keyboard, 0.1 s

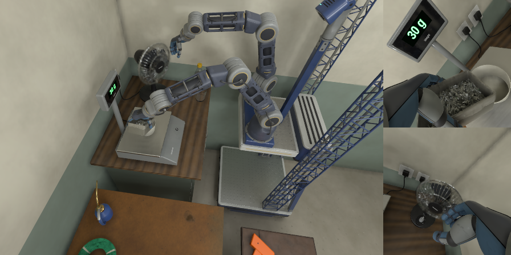R -52 645 1008, -6 99 -14, -68 6 73, 27, tips 13 19 105, 18 59 105, 4 59 106, -10 59 102. L -202 796 646, -2 100 0, 99 2 -16, 81, tips 0 8 102, 18 -90 104, 2 -85 106, -13 -95 100. Camera 1946, 4 78 62, 100 -5 0

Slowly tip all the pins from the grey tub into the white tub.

R> d11 r13 w15 i1 q1 l1 L> a7 r1 s1 k1 x13
